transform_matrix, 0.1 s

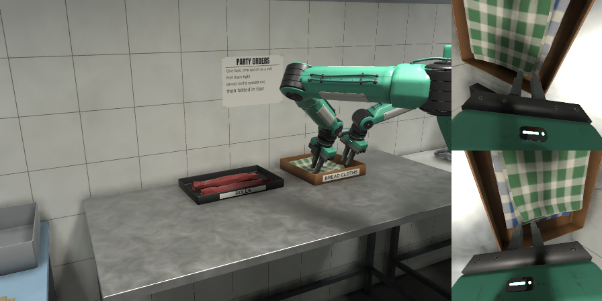R 672 -66 60, 36 1 -93, 93 2 36, 18. L 667 112 60, 37 0 -93, -93 -2 -37, 18. Base. Camera -490 1155 567, 85 -45 -27, -48 -88 -3
right matrix: -0.026 0.931 0.364 0.672 1.000 0.024 0.008 -0.066 -0.001 0.364 -0.932 0.060; gripper: 0.018
left matrix: 0.021 -0.931 0.365 0.667 -1.000 -0.021 0.002 0.112 0.006 -0.365 -0.931 0.060; gripper: 0.018
base: 0.000 0.000 0.000

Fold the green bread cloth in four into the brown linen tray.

right matrix: -0.026 0.949 0.315 0.661 1.000 0.024 0.008 -0.069 0.000 0.315 -0.949 0.076
left matrix: 0.021 -0.945 0.328 0.658 -1.000 -0.021 0.004 0.113 0.003 -0.328 -0.945 0.076
